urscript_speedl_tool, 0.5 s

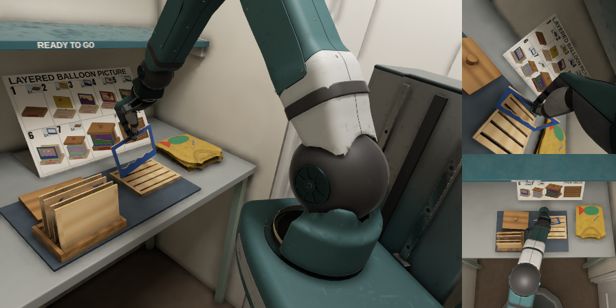R -227 364 772, 10 98 16, -80 -2 60, 0, tips 15 41 125, 16 55 126, 6 45 65. Base. Camera 534, 7 44 89, 99 -15 0

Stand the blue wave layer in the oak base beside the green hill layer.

speedl(in_tool([0.056, -0.008, -0.023, 0.21, -0.34, -0.82]), a=5)
rq_move(255)
set_thumb([0.000, 0.000, 0.000])
set_index([0.000, 0.000, 0.000])
set_middle([0.000, 0.000, 0.000])
set_base([0.000, 0.000, 0.000])
